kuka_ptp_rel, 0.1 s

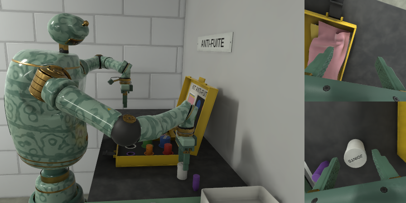R joints 71 36 -67 81 106 -115 80, 550 -237 886, 0 -1 -100, 3 100 -1, 63. L joints 119 73 -111 136 127 -103 95, 341 289 1006, -1 0 -100, 0 100 0, 80. Torso joints 321. Base. Camera 284 -1053 1328, 16 96 -22, 99 -16 2

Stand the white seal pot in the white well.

R: PTP_REL {A1 -0.65, A2 -0.35, A3 -0.01, A4 -0.57, A5 -1.03, A6 0.89, A7 -0.69}
